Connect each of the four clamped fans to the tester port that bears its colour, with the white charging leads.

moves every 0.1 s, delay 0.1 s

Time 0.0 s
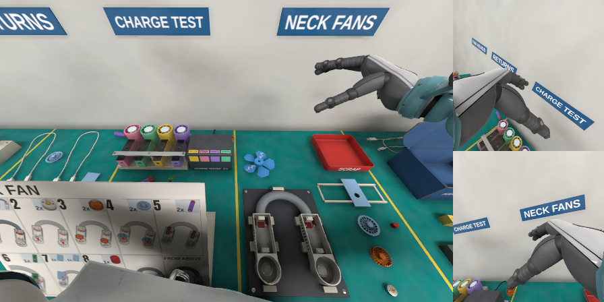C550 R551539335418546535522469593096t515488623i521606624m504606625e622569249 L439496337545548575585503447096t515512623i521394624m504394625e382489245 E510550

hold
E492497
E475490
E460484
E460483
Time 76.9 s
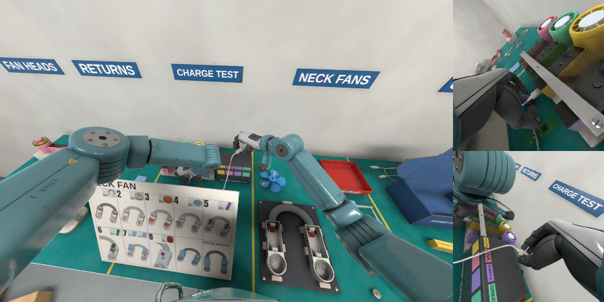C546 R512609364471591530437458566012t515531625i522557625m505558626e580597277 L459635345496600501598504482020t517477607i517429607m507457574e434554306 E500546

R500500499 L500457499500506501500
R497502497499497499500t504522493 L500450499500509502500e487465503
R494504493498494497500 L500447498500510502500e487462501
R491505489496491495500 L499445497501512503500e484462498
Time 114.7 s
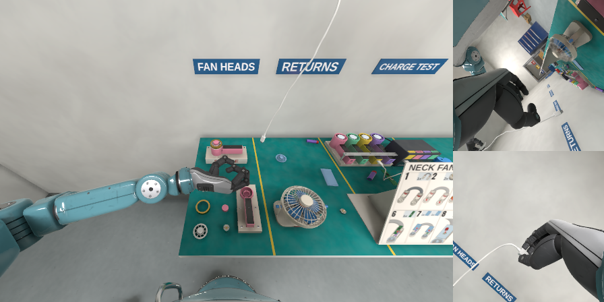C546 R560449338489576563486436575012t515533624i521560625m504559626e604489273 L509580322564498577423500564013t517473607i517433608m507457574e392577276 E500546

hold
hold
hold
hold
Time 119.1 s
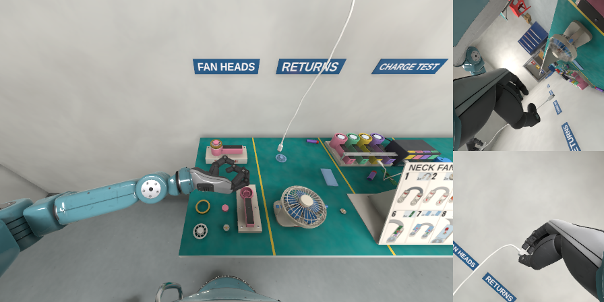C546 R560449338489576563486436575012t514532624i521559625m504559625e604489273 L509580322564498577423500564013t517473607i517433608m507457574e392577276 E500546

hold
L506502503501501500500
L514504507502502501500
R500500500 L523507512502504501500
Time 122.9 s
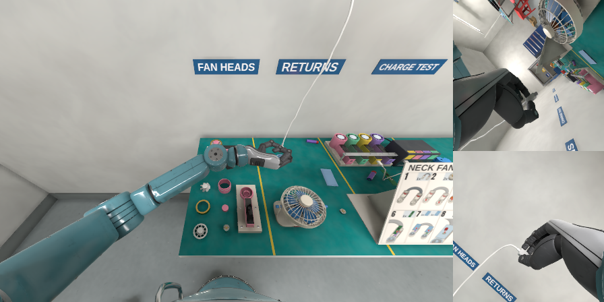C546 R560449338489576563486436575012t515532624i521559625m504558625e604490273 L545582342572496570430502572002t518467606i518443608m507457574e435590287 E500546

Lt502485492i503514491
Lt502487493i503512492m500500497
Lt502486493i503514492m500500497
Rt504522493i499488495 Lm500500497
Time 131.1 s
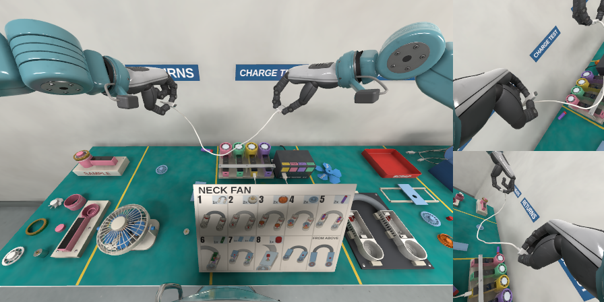C546 R537550347473594522427466560012t516532625i521559625m505558626e624535280 L461550346513594532464534413000t518465605i519444607m507456563e385512274 E500546

B506451499
B505456499
B505461500
B504466500
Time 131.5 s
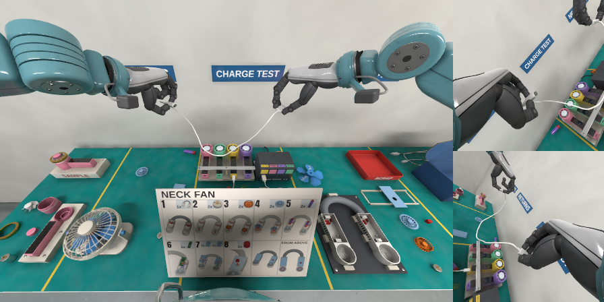C546 R537550347473594522427466560012t516532625i521559625m505558626e622535280 L461550346513594532464534413000t518465605i519444607m507456563e384512273 E500546

B503471500
B503477500
B502482500
B501488500
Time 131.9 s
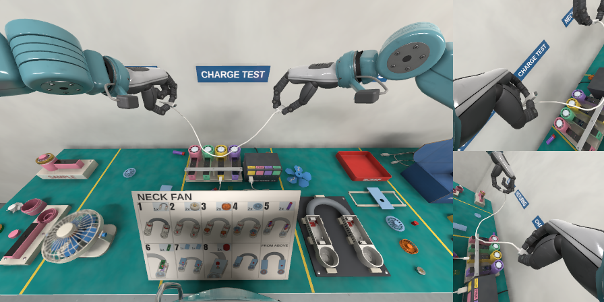C546 R537550347473594522427466560012t516532625i521559625m505558626e621535280 L461550346513594532464534413000t518465605i519444607m507456563e383512273 E500546

B501494500
hold
hold
hold
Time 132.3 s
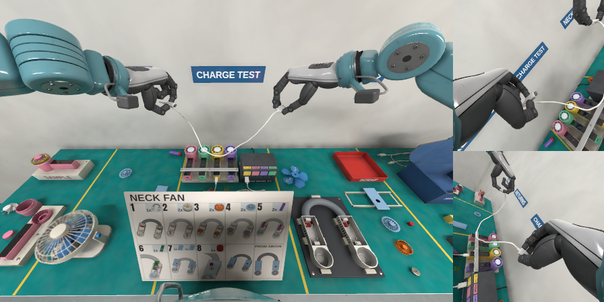C546 R537550347473594522427466560012t516532625i521559625m505558626e621535280 L461550346513594532464534413000t518465605i519444607m507456563e382512273 E500546

hold
hold
hold
R499501500 L500501500
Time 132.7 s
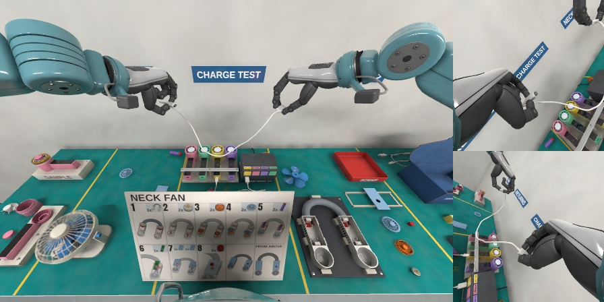C546 R537550347473594522427466560012t516532625i521559625m505558626e621535280 L461550346513594532464534413000t518465605i519444607m507456563e382512273 E500546

R497506497499502499500 L500504499499497500500
R493514494498505498500 L500509498499493500500
R489522490496508497500 L500516497498488500500
R485530487495510495500 L499520497497485500500
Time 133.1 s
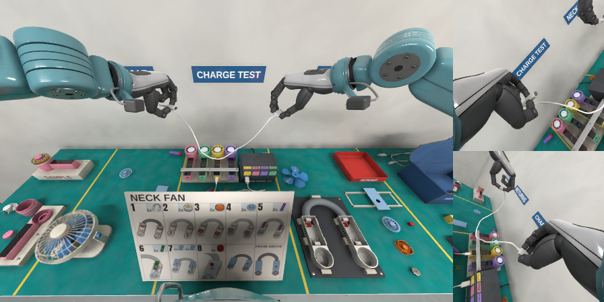C546 R534556344477595520431470565012t516532625i521559625m505558626e620536280 L461554345510594531473533409000t518465605i519444607m507456563e384512275 E500546

R482536485494511494500 L499523497497483500500
R480539483493513494500 L499525496497481500500
R480540483493514495500 L500525496497481500500e521498520
R480540483493514495500 L500525496497481500500
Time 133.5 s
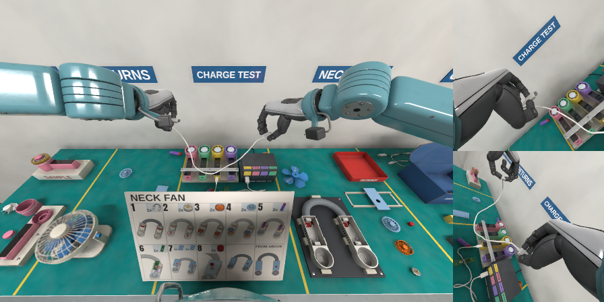C546 R527572337489598514442482579012t516532625i521559625m505558626e615539287 L461564343503596529498529404000t518465605i519444607m507456563e390513283 E500546

R480540483492514495500 L499525496497481500500
R480540483492513496500 L499525496497481500500
R482536485493512496500e475513519 L499525496497481500500
R485531487494510497500e476511516 L499526496497481500500
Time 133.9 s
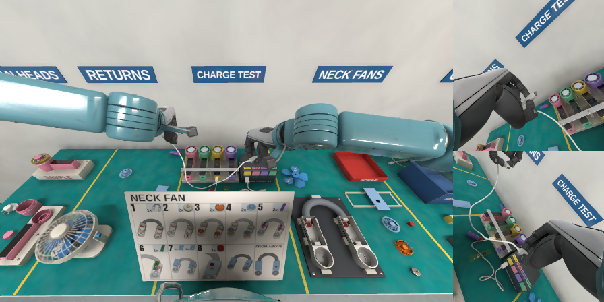C546 R518590329498600504459496591012t516532625i521559625m505558626e604545295 L460577341495597523529524407000t518465605i519444607m507456563e399515291 E500546

R489522491496508498500 L499525496497481500500
R493515494497505498500 L499525497497481499500e524509516
R497507497 L499525497497481499500e522513515
L499526496497481499500e521515514
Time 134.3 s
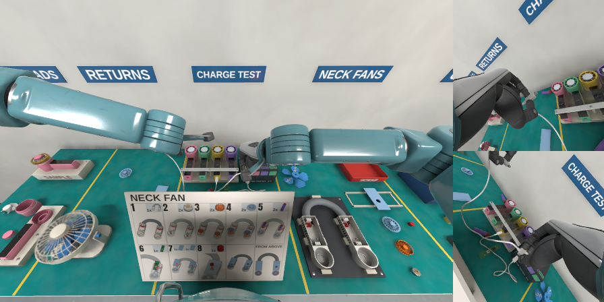C546 R516596327500600500465500594012t516532625i521559625m505558626e598548299 L459586340491598518551520416000t518465605i519444607m507456563e408520298 E500546

L499526496497481499500
L499525496498481498500
L499524496498481498500
L498525496498481498500
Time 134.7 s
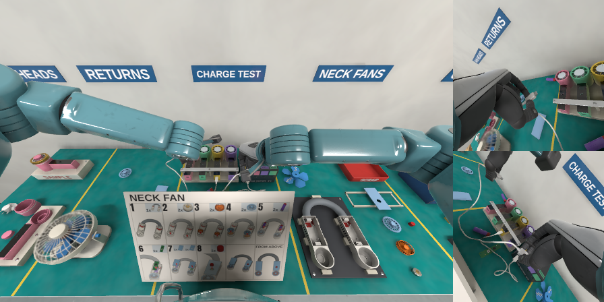C546 R516595327500600500465500594012t516532625i521559625m505558626e598548299 L459598337489599511575515436000t518465605i519444607m507456563e416527303 E500546

L498526496498481498500
L498526497498481498500
L499525497498481497500
L498525496498481497500e509518502
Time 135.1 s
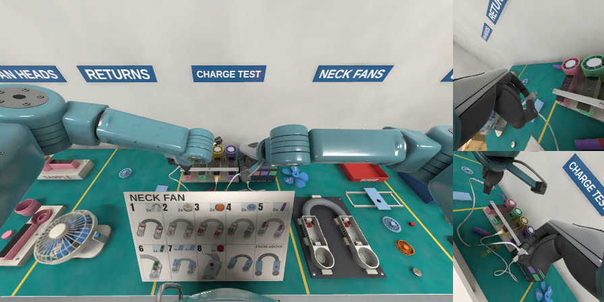C546 R516595327500600500465500594012t516532625i521559625m505558626e598548299 L458607336490599506589511456000t518465605i519444607m507456563e420537305 E500546

L498525496499482497500
L498525496499482497500
L498526496498481497500
L498526497498481498500
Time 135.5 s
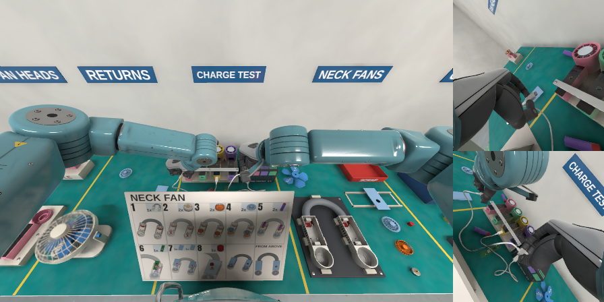C546 R516596327500600500465500594012t516532625i521559625m505558626e598548299 L457619334494600501598506482000t518465605i519444607m507456563e423546306 E500546

L498529498499483498500
R500500500 L499532500499486498500
L499531504500491498500
L499528507500496499500e510515498
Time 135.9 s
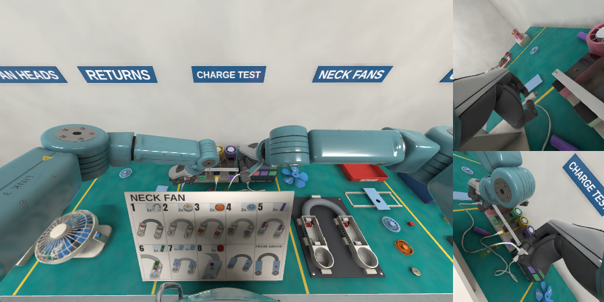C546 R516596327500600500465500594012t516532625i521559625m505558626e598548299 L457632334497600498600503503000t518465605i519444607m507456563e427555305 E500546

L500524506e511510499
L500518505
L500510503
Lt503486494m500499500
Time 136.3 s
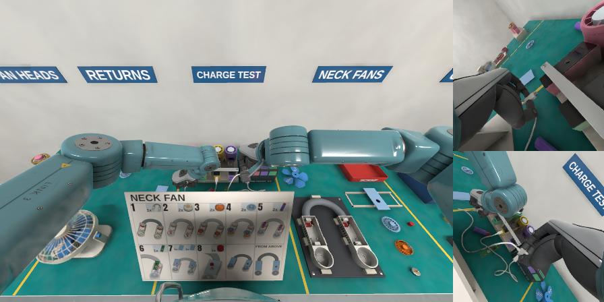C546 R516596327500600500465500594012t516532625i521559625m505558626e598548299 L457640337497600498600503504000t518465605i519444607m507456563e431559304 E500546

L500500500
hold
hold
Rt501521492m499491495 L500500504t502484491i504516489
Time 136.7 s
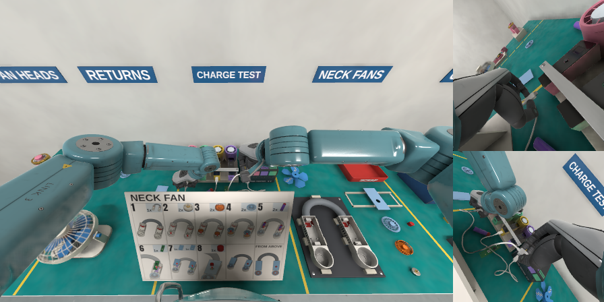C546 R516596327500600500465500594012t516532625i521559625m505558626e598548299 L457640337497600498600503504001t519465606i519444607m507455563e431559304 E500546

L499500508499500500500t502482490i504518488
L500500508t502480489i504519487
L500500506
L500500504t503480489
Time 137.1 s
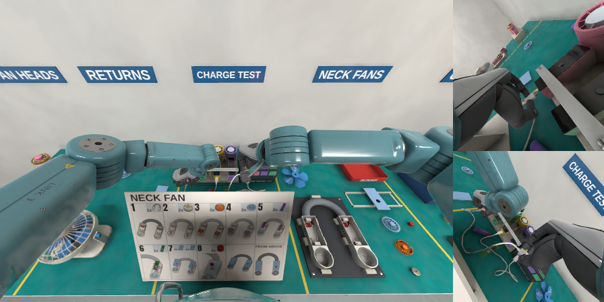C546 R516596327500600500465500594012t515532625i521559625m503558625e598548299 L456640339497600497600503504000t518465606i519444607m507455563e432559304 E500546

Rm501492497
hold
hold
L500500501500498501500
